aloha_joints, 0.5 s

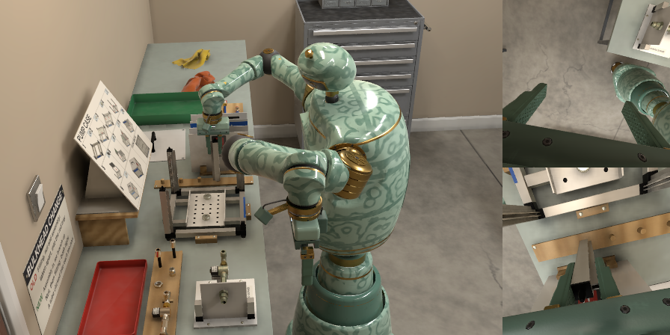R joints 109 68 -107 116 -119 97 -71, 429 -329 140, 1 0 -100, 100 -1 1, 27. L joints 121 11 63 99 13 135 10, 229 579 386, 0 0 -100, 0 -100 0, 110. Torso joints 313. Base. Camera 361 1513 1187, -3 -85 -52, -100 5 -3
[2.110, 0.200, 1.106, 1.733, 0.227, 2.350, 0.172, 1.00, 1.896, 1.184, -1.872, 2.025, -2.085, 1.700, -1.245, 0.24, 0.313, 0.000, 0.000, 0.000]

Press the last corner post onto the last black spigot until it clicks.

[2.112, 0.201, 1.106, 1.730, 0.225, 2.351, 0.173, 1.00, 2.044, 1.112, -1.833, 2.092, -2.013, 1.846, -1.184, 0.00, 0.313, 0.000, 0.000, 0.000]
